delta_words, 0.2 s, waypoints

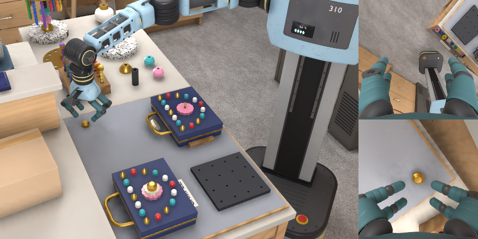R -246 889 1077, 0 100 0, -96 0 29, 42, tips 19 -29 113, 19 29 114, -19 29 114, -19 -29 114. L 492 577 801, 0 100 0, -91 0 43, 112, tips 19 66 131, 19 -66 131, -19 -66 131, -19 66 131. Base. Camera 920, 2 64 77, 100 -3 0

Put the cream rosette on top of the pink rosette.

R right 1 up 23 tipaway 0 close 1t500500500i500500500m500499499r500500500 L right 0 tipaway 0 B500500500
